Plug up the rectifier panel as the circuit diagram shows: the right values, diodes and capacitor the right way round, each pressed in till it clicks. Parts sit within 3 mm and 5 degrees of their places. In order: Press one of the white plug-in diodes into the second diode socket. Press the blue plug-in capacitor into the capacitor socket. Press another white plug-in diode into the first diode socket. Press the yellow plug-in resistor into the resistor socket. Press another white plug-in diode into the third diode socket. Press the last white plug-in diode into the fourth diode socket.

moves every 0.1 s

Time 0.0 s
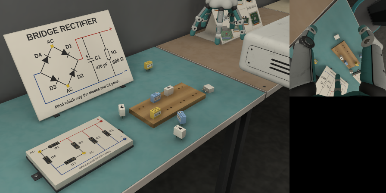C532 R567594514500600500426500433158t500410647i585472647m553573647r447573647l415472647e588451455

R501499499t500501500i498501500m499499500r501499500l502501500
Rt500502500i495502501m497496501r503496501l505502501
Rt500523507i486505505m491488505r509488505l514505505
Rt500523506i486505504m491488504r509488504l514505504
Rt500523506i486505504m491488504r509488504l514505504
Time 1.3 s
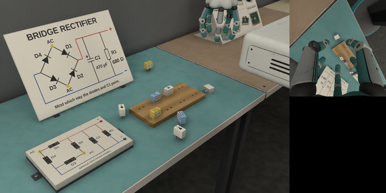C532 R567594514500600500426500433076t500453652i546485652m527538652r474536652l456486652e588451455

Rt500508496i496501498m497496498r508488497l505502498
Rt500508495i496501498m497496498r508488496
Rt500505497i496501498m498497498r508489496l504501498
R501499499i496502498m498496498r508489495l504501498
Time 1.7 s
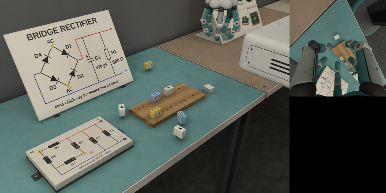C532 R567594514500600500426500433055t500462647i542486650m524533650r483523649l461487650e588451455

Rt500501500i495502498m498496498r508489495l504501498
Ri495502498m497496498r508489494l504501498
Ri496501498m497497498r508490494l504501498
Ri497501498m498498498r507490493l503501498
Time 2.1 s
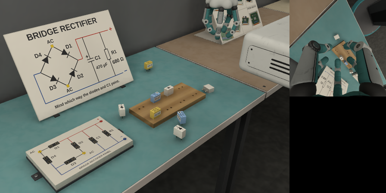C532 R567594514500600500426500433041t500463647i536488648m521529648r493510643l465489648e588451455

R502500499500501500500r507490492
R502503500498507500500r507491492
R502508500494515501500r507491491
R503516501489528501500r506492491
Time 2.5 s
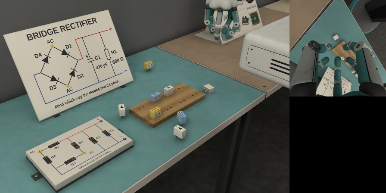C532 R567596513500600496419497441032t500463647i535489646m520528646r501499633l467489647e588452458

R505523502485538500500r506492490
R505527503483544499500r505492490
R504527503481546498500r505493490
R504527502480546498500r505493489
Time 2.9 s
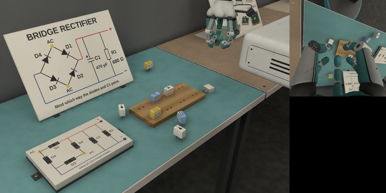C532 R568607514491596474400491501039t500463647i535489646m520528646r507490622l467489647e589464472

R504527502479545497500r505494489
R504527502477544497500r504494489
R504528503476543497500r503496490
R505528504475543497500r502497492
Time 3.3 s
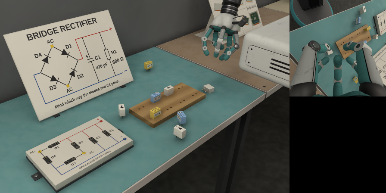C532 R569619515472584455423508563045t500463647i535489646m520528646r512483609l467489647e595482486

R505529504473542497500r501499494
R505529504471541497500r500500495
R505530503470539498500r500500495
R505530503469536499500r500500495
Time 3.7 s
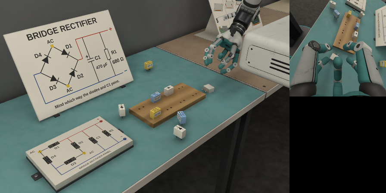C532 R570631517444565448471544585046t500463647i535489646m520528646r513482602l467489647e605504495

R505528503471532500500r500500495
R503521502479523500500r500500495
R502513500487513500500r500500496
R501506499494506500500r499501496
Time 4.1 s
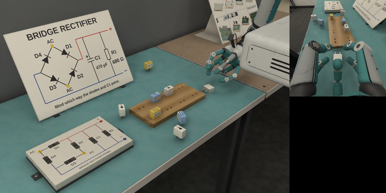C532 R571640518427548451499571571046t500463647i535489646m520528646r513482596l467489647e613522497

Rr499501497
hold
Rr500500499
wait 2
R499499499
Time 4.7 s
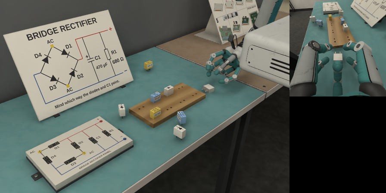C532 R571641518426547452501572570045t500463647i535489646m520528646r512483593l467489647e613523497

hold
hold
R499500498
R497507496
R495515495501500500500
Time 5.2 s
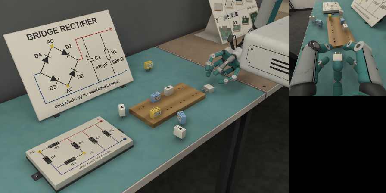C532 R570642518426547452500572570045t500463647i535489646m520528646r512483593l467489647e613524497

R494520495
R494519496
R495515496
R497509497
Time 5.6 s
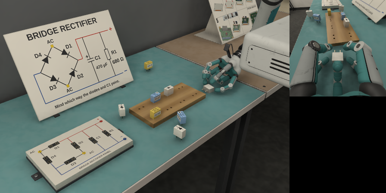C532 R568650516426547452500571570045t500463647i535489646m520528646r512483593l467489647e611531497

R499504498
R500501498
hold
hold
Rt500510500i494502501m496495501l506502501
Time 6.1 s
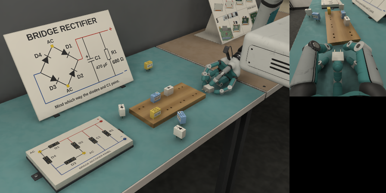C532 R568651516426547453500571570045t500463647i535489646m520528646r512483593l467489647e611532497

Rt500511501
Rt500512500
Ri493502500m496494500l507502500
Rt500504499i492502499m496494499l507502499
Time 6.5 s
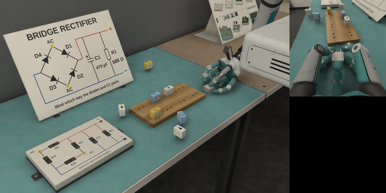C532 R568651516426547453500571570033t500476647i529491648m516523648r512483593l473491648e611532497

Ri493502499m496494499l507502499
Rm497495499l506502499
Rm495493499l508503498
Rm494494498l509504498
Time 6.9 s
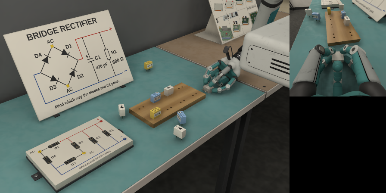C532 R568651516426547453500571570029t500477646i522493647m515519648r512483593l477492648e611532497

Rm492493497l510505496
Rm489491494l511507495
Rm488492494l511508494
R500497499l510509494
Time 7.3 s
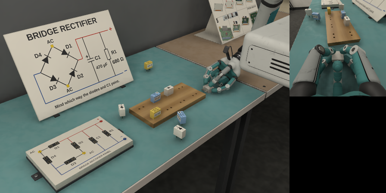C532 R568651516426547453500571570029t500478646i522493646m514519649r512483593l478492649e611532497

R500490499
R498481498500499500500
R488477492500493495500
R476477485500486490500
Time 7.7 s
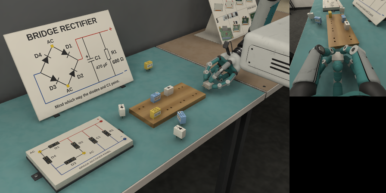C532 R566645515429549450500571570029t500478646i522493646m514520649r512483593l477493649e609525497

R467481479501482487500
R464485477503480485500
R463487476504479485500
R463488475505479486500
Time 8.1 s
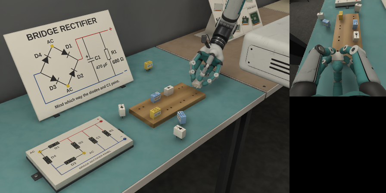C532 R552639506457563435494569572029t500478646i522493646m514520649r512483593l477493649e589512495

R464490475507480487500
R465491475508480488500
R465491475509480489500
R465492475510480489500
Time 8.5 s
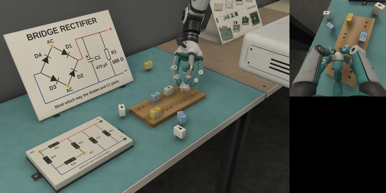C532 R537636495490576436484563576029t500478646i522493646m514520649r512483593l477494649e568502486

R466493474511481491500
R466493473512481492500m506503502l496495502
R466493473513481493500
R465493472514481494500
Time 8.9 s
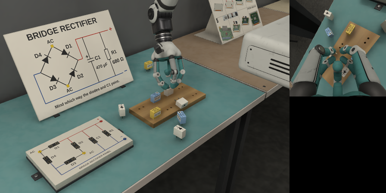C532 R523633485517586451469552580024t500478646i522493646m509514646r512483593l484496645e550495472

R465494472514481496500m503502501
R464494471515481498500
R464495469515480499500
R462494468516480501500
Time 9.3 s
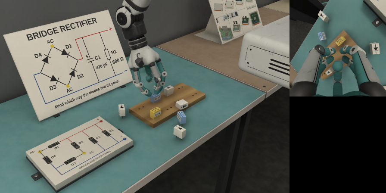C532 R507631473532592478448536578026t500478646i522493646m512516647r512483593l481494646e537491454

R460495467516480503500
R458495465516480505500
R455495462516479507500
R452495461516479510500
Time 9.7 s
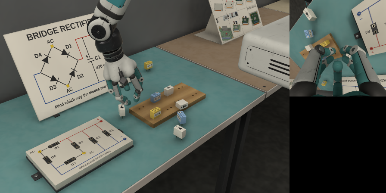C532 R488630459528596511425515564026t500478646i522493646m512516647r512483593l481494646e529488434

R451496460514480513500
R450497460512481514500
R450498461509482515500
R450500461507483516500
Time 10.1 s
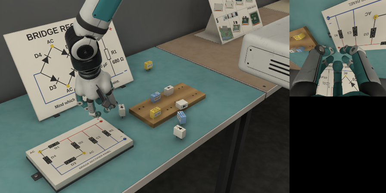C532 R465629443503594533409489541026t500478646i522493646m512516647r512483593l481494646e525488416

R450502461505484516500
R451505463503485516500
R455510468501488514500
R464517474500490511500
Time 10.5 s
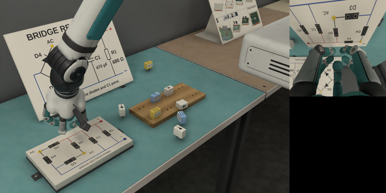C532 R443631427475590536408467520026t500478646i522493646m512516647r512483593l481494646e522495406

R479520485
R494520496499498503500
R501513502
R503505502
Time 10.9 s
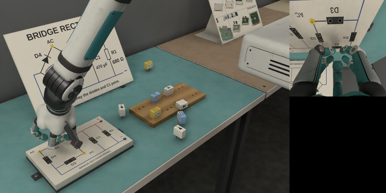C532 R437639423469589534409462515026t500478646i522493646m512516647r512483593l481494646e520503405

R502500501
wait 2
R501499500
R502499501500501500500
R508497504497505501500
